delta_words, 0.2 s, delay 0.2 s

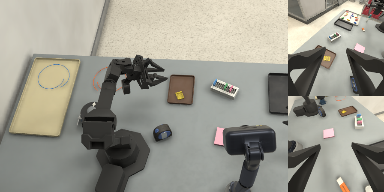R 377 1272 716, -75 61 24, 37 9 93, 66. L -64 1227 899, 82 55 16, 26 -11 -96, 44. Camera 1449, -9 83 55, 99 11 0

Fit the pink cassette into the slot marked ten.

R right 0 L right 78 down 17 away 12 tipnear 3 cw 15 tipleft 12 open 1
